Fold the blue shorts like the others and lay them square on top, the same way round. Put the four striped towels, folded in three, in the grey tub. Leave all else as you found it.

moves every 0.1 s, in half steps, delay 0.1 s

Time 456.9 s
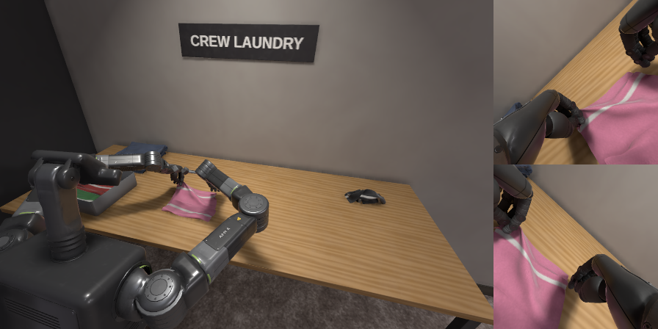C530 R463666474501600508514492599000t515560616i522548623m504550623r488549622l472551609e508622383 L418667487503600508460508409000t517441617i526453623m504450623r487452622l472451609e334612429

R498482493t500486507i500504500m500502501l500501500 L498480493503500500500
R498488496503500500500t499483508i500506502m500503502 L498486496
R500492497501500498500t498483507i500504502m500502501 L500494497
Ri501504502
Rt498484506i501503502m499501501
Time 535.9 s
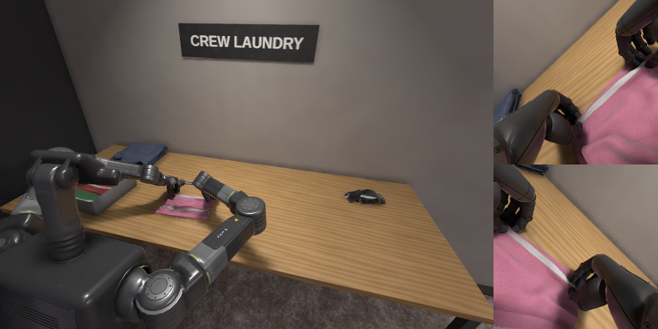C530 R456681472500600507507493600009t516539622i521561625m504562625r487558622l472560609e507626385 L412681482502600506466507406005t516459622i521439624m504439624r487442622l472440610e334605427

R498504496506500500500t499494502r500503500l500503500 L498504496505500497500t499508503r500497500l500497500e498496499
R500506494507500498500t500494502r500505500l500505500 L500504494507500498500t499508502m500499500r500496500l500495500
R501506496508500499500t500495502i500498500m500499500r500502500l500502500 L500504494507500498500t499506502i500501500m500501500r500498500l500497500
R501506496508500499500t500498501i500497499m500498499r500495500l500495500 L498504496508500497500t500504502i500502500r500504500l500504500
R498506496507500501500t500495502i500498500m500499500r500499500l500499500e504502495 L498504496508500497500t500499500i500504499m500502499
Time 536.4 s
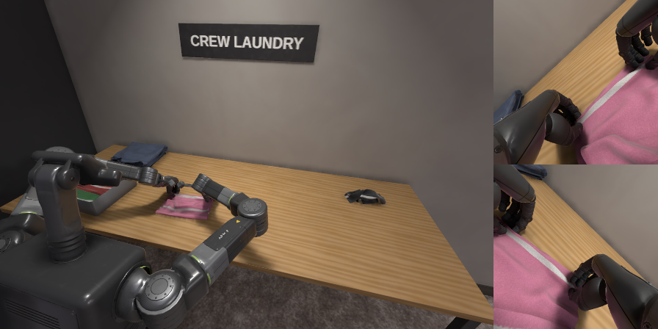C530 R456680472501599513507487599010t515537623i521561626m504562626r487561622l472563609e508627384 L412680482505599511466512407007t515461622i521439625m504439625r487439622l472437610e333605427

Rt499494502 L498506496506500500500t501495499i500505498m500503499
R501506498501500498500t500493502 Lt501498500i500503499r500502500l500502499
Rt500492502 Lm500501500
Rt500495502i500498500m500498500r500499500l500499500 Lr500501500l500501500
Rt500499500i500497499r500494500l500494500 L500504500t501496499i499504499m500502500r500501500l500501500
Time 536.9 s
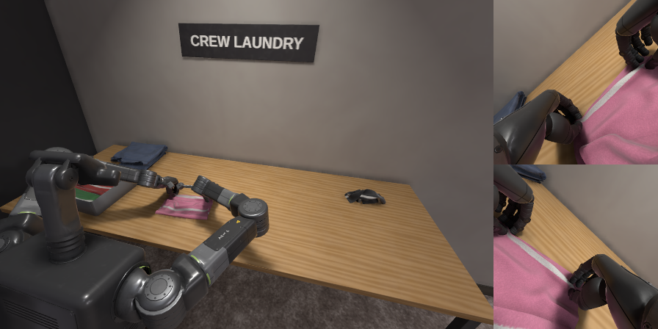C530 R456680472501599516506484598009t515537623i521560626m504561626r487561622l472563609e509626383 L412681481505599515466516407001t516458622i521442625m504442624r487444622l472443609e332605427

Rt501504499i500495498m500497499r500493500l500493500 Lr500501500
Rt501506498i500494498 Lt500496499r500501500
Rt501506499m500498499 Li500504499r500501500l500501500
Rt501511496i499493498m500497498 Lt501490497i500507498m500503499r500501500
Rt502517493i499490496m500495498 Lt502488495i500508497m500504498r500501500
